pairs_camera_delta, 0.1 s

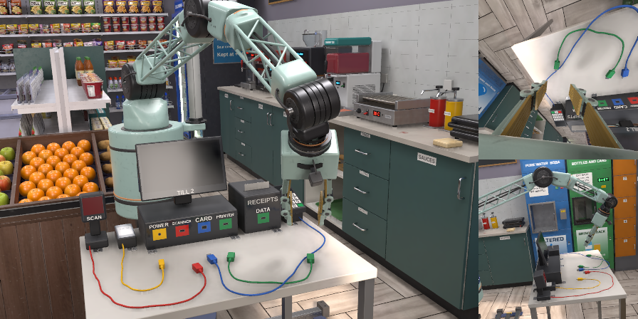R 161 134 1183, 6 72 70, -100 1 8, 63. Base. Camera 543, -3 -97 -24

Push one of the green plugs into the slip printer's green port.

position x=+3 y=+13 z=-11 rotation rx=-0.5 ry=+0.0 rz=+0.2 grip=-15 | base forward=+0 left=+0 turn_left=+0.0
